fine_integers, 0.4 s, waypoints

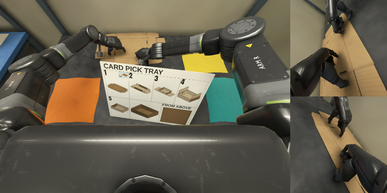R 556 25 0, 9 8 -99, 77 63 12, 28, tips 15 17 107, 16 77 107, 6 43 74, -10 41 66, -21 39 60. L 635 193 16, 30 7 -95, -27 96 -1, 64, tips 17 9 122, 16 -97 126, 6 -44 75, -10 -40 66, -22 -39 60. Base. Head 0 66. Camera 59 0 574, 39 0 -92, 0 -100 0
55571,2468,-46,13155,27970,1653,2849,1509,1674,10675,1613,7710,10739,626,4338,7428,-1006,4057,6644,-2143,3911,6012,63464,19342,1596,-3844,27990,462,6408,1740,902,12234,1563,-9657,12558,605,-4355,7466,-990,-4033,6630,-2168,-3921,6001,0,0,0,8,11519

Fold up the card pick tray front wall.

56215,2387,300,13116,27996,1719,1397,1294,1919,10528,1610,7706,10769,628,4334,7455,-1043,4056,6606,-2112,3917,6020,63262,19485,878,-3738,28086,643,6174,1805,793,12287,1857,-9416,12630,638,-4340,7475,-1006,-3998,6593,-2064,-3893,5998,2,8,-1,54,11440
